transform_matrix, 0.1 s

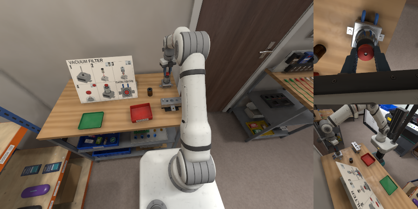R 700 0 128, -1 0 -100, 32 -95 0, 31. Camera -2 143 657, 61 -5 -79, -9 -100 0
matrix: 0.947 0.322 -0.006 0.700 0.322 -0.947 -0.002 0.000 -0.007 0.000 -1.000 0.128; gripper: 0.031

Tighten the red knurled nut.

matrix: 0.977 0.214 -0.007 0.700 0.214 -0.977 -0.007 0.000 -0.008 0.006 -1.000 0.128; gripper: 0.046
